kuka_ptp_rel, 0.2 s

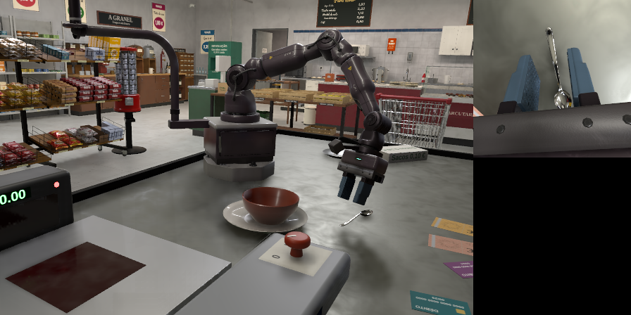R joints -47 66 -37 82 17 43 -94, 468 122 55, 13 -36 -92, -94 -33 0, 32. Camera 1189 -414 360, -92 31 -25, 32 95 3

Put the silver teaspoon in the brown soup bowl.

PTP_REL {A1 2.09, A2 2.13, A3 2.27, A4 -1.46, A5 0.33, A6 -1.78, A7 -1.42}
